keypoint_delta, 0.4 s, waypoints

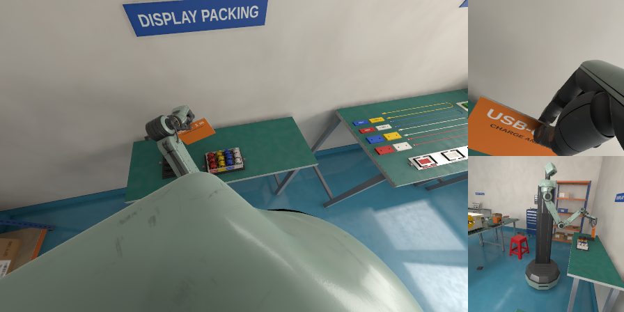R -220 577 526, 24 93 29, -13 -26 96, 0, tips 20 49 148, 23 65 150, 8 54 76, -13 50 68. Base. Head 56 59. Camera 1597, 0 85 52, 100 0 0

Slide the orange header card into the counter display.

R620508493479509480481512481t501511496i502488496m500499500r500501499 B500500500 E500500
